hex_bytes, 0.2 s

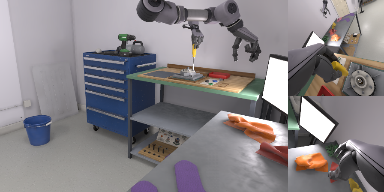R 444 123 1011, 0 100 0, 100 0 -2, 53, tips 15 13 124, 24 81 125, 5 81 126, -11 40 66, -27 38 59. L 395 134 1798, -3 100 0, -23 0 97, 21, tips 14 -25 124, 22 -61 126, 5 -62 125, -12 -43 55, -28 -40 51. Base. Camera 1243, 0 29 96, 100 -1 0

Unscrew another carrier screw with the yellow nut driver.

80080080080080080072D8008008008008008008008008008008008008008008008018017F37EF801C19EFD800800800800800800800800800800800800800800800800800800
